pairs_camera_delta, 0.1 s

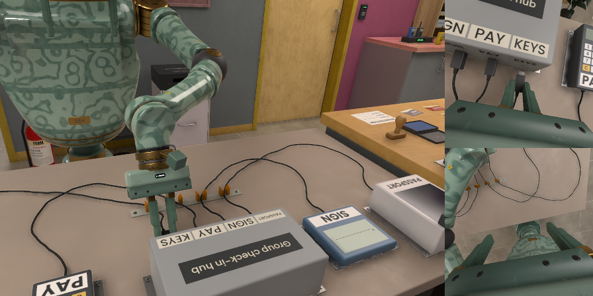R -287 -243 664, -5 89 45, -92 13 -37, 110. L -105 155 595, 13 99 3, -91 13 -38, 17. Base. Camera 464, 5 -89 -45

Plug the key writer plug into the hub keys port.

R: position x=+0 y=+0 z=+0 | L: position x=+2 y=+2 z=-5 grip=-17 | base forward=+0 left=+0 turn_left=+0.0
